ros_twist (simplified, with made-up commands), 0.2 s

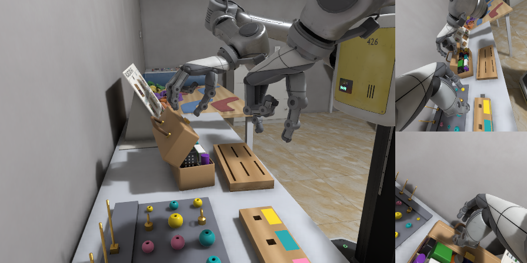R 630 63 200, 38 4 -93, 92 10 38, 42, tips 14 21 134, 26 79 135, 7 79 135, -11 43 71. L 504 288 204, 1 0 -100, -50 86 0, 27, tips 14 -21 135, 16 -80 136, 7 -47 80, -11 -43 71. Base. Camera 698 730 354, -13 -94 -31, -99 15 -3

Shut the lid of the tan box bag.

right_twist: {linear: {x: 0.141, y: -0.099, z: 0.085}, angular: {x: -0.11, y: 0.74, z: 0.00}}
right_gripper: {position: 0.032}
right_thumb: {thumb_x: 0.001, thumb_y: 0.009, thumb_z: 0.000}
right_index: {index_x: 0.000, index_y: -0.005, index_z: 0.000}
right_middle: {middle_x: 0.000, middle_y: 0.000, middle_z: 0.000}
right_ring: {ring_x: 0.000, ring_y: 0.000, ring_z: 0.000}
left_twist: {linear: {x: 0.000, y: 0.000, z: 0.000}, angular: {x: 0.00, y: 0.00, z: 0.00}}
left_gripper: {position: 0.026}
left_thumb: {thumb_x: 0.000, thumb_y: 0.000, thumb_z: 0.000}
left_index: {index_x: 0.000, index_y: 0.000, index_z: 0.000}
left_middle: {middle_x: 0.000, middle_y: 0.000, middle_z: 0.000}
left_ring: {ring_x: 0.000, ring_y: 0.000, ring_z: 0.000}
cmd_vel: {linear: {x: 0.000, y: 0.000}, angular: {z: 0.00}}
